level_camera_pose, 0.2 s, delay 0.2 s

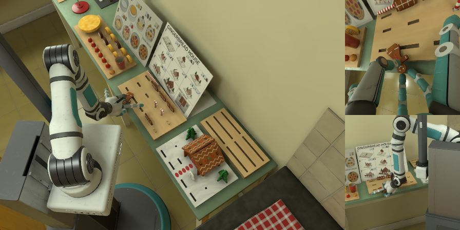R -342 1344 863, 33 72 62, -33 70 -63, 26, tips 0 -21 147, 111 -36 130, 13 17 147, -12 17 147, -113 -36 129. Base. Camera 1370, -5 86 50, 100 6 0
R414836466533572562467570437026t500500500i500500500m500500500r500500500l500500500 B500500500

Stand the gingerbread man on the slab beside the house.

R416836469t500500501i501499499r499499500l501500500
